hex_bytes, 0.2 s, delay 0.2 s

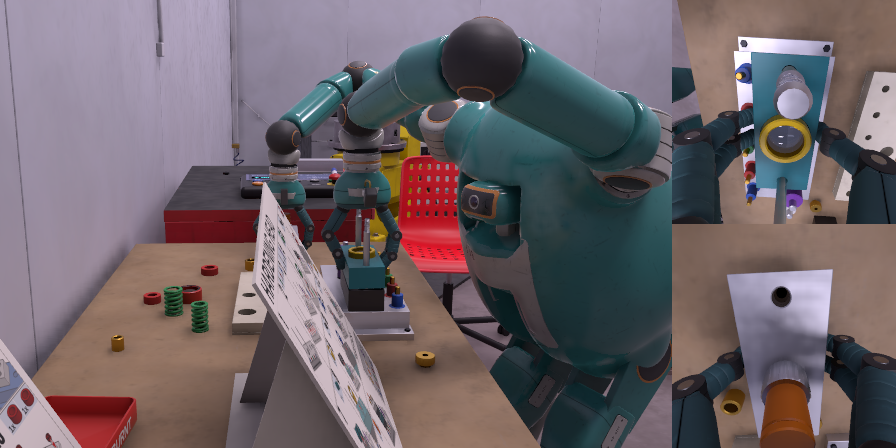R -105 386 1454, 1 100 1, 100 -1 9, 59, tips 0 -40 146, 12 36 147, -12 37 147. L 47 310 1090, 3 100 0, -100 3 -8, 49, tips 0 35 145, 12 -32 147, -12 -32 146. Base. Camera 414, 0 22 97, 100 -1 0

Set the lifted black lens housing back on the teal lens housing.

800800800800800800B718008CB7AB8007987C88007A17C77FF80180F800800800BA48009878B68006CF8828006D5887800800800
